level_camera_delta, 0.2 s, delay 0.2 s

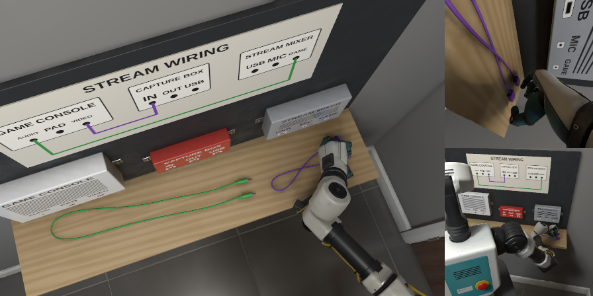R 322 1151 321, 65 72 25, -35 0 94, 29, tips 16 16 111, 16 76 109, 6 44 75, -10 40 66, -21 39 60. Base. Camera 2037, 0 96 29, 100 0 0

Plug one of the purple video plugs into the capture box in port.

R507518498500501500487t500510494i503486496m500500498r500500498l500500498 B500500500
